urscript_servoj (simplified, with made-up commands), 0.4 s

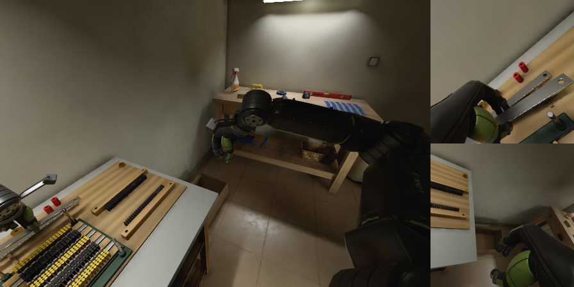R joints 108 70 -91 119 75 -77 51, 467 -285 262, -1 0 -100, 100 0 -1, 30, tips 15 24 124, 24 69 125, 6 69 125, -10 40 66, -21 39 59. L joints 93 38 -109 73 60 -63 80, 647 306 89, -1 0 -100, -84 -54 1, 16, tips 15 -31 124, 24 -61 125, 6 -62 125, -10 -40 60, -21 -39 55. Torso joints 452. Base. Camera 102 -45 592, 73 -42 -54, -50 -87 0
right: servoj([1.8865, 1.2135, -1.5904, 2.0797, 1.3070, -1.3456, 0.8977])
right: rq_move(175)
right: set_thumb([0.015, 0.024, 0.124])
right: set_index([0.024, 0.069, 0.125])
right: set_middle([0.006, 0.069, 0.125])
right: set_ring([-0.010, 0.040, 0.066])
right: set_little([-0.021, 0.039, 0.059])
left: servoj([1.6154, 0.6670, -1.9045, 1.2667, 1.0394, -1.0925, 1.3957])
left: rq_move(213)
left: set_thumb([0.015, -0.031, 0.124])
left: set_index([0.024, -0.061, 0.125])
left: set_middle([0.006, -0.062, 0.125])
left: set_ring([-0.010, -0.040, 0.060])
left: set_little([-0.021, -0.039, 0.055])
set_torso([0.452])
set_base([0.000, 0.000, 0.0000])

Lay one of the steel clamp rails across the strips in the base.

right: servoj([1.8909, 1.2097, -1.5875, 2.0745, 1.3126, -1.3508, 0.8947])
right: set_thumb([0.015, 0.025, 0.124])
left: servoj([1.7679, 0.8188, -1.9076, 1.4840, 1.1266, -1.0818, 1.1703])
left: rq_move(252)
left: set_thumb([0.019, -0.062, 0.110])
left: set_index([0.021, -0.045, 0.119])
left: set_middle([0.005, -0.047, 0.118])
left: set_ring([-0.010, -0.041, 0.057])
left: set_little([-0.021, -0.040, 0.052])
set_torso([0.449])
set_base([0.000, 0.000, 0.0003])
